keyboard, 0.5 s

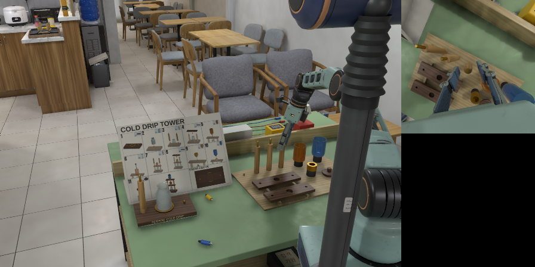R 333 676 1371, -22 97 11, 46 0 89, 52. Base. Camera 805, -1 41 91, 100 2 0

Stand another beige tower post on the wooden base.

> a4 f18 w2
